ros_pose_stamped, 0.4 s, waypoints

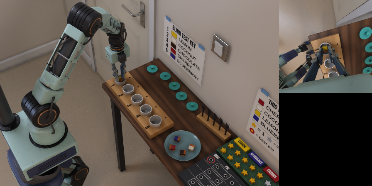R 468 192 895, 1 0 -100, 100 -2 1, 21. Base. Camera -136 -929 2164, 36 57 -74, 83 -56 -2
pose: {position: {x: 0.4681, y: 0.1918, z: 0.8947}, orientation: {x: 0.715, y: 0.699, z: 0.003, w: 0.002}}
gripper: {position: 0.0215}
base: {forward: 0.0000, left: 0.0000, turn_left: 0.000}

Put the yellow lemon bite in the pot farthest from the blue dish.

pose: {position: {x: 0.4680, y: 0.1917, z: 0.8932}, orientation: {x: 0.716, y: 0.698, z: 0.004, w: 0.002}}
gripper: {position: 0.0212}
